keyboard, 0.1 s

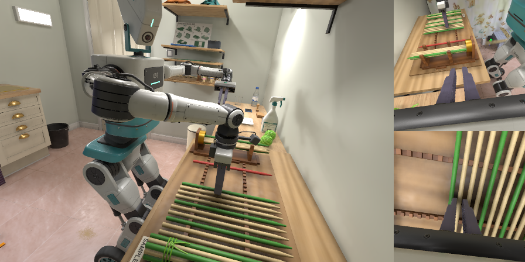R 107 411 511, 0 100 1, -21 1 -98, 14. L 166 250 1081, -18 58 -80, -97 0 22, 16. Base. Camera 467, 3 38 93, 100 -8 0

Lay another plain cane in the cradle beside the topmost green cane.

R> d2 f6
